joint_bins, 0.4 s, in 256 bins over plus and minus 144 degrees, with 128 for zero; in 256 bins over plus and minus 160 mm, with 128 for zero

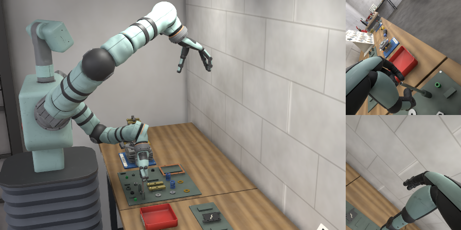R joints 130 79 -96 89 -106 95 -172, 484 -285 1464, 0 0 -100, 100 0 0, 81, tips 13 -10 103, 18 89 104, 3 90 105. L joints 29 12 -45 102 76 -92 -1, 329 -62 974, 0 -1 -100, -2 100 -1, 11, tips 14 -23 91, 14 -56 92, 5 -36 62. Torso joints 406. Base. Camera 85 -1639 1756, 22 93 -30, 97 -24 -3

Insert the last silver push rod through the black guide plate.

128 128 128 128 128 128 128 255 128 128 128 128 128 128 128 128 128 128 128 128 127 128 129 127 24 129 125 128 129 131 128 128 128 128 128 128 128 128
